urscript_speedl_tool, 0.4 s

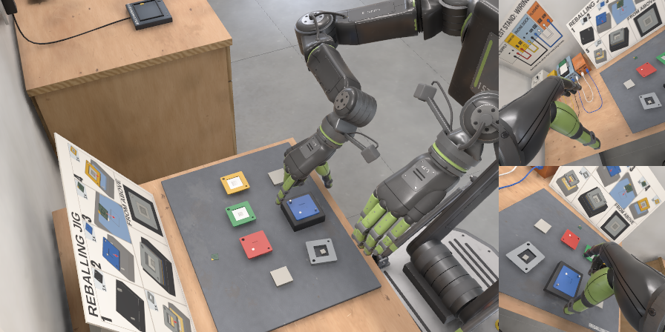R 91 871 715, -1 100 1, -93 0 -36, 71, tips 15 -12 123, 16 106 123, 6 44 78, -10 40 66, -22 39 59. L 203 674 487, 0 100 0, 91 0 42, 96, tips 15 12 123, 21 -106 124, 4 -106 125, -13 -107 122, -28 -104 102. Camera 960, -2 74 67, 100 3 0

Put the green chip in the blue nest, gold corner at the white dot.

speedl(in_tool([0.001, 0.020, 0.000, 0.00, 0.00, 0.02]), a=5) # right
rq_move(102) # right
set_thumb([0.000, 0.036, 0.002]) # right
set_index([-0.001, -0.046, -0.002]) # right
set_middle([0.000, 0.000, 0.000]) # right
set_ring([0.000, 0.000, 0.000]) # right
set_little([0.000, 0.000, 0.000]) # right
speedl(in_tool([0.000, 0.000, 0.000, 0.00, 0.00, 0.00]), a=5) # left
rq_move(0) # left
set_thumb([0.000, 0.000, 0.000]) # left
set_index([0.000, 0.000, 0.000]) # left
set_middle([0.000, 0.000, 0.000]) # left
set_ring([0.000, 0.000, 0.000]) # left
set_little([0.000, 0.000, 0.000]) # left
